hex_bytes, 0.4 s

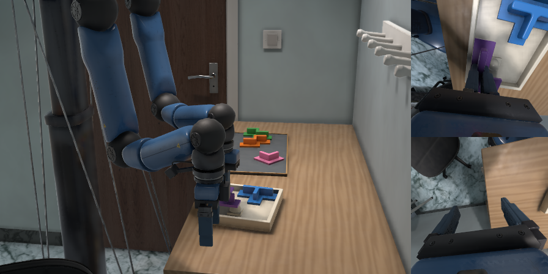R -1 548 1003, 0 100 0, 16 0 99, 94. L 37 601 1339, -1 100 -1, 95 0 -30, 12. Base. Camera 682, -1 31 95, 100 2 0

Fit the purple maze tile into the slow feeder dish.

8008008008008008000008047FC830800800800FFF800800800
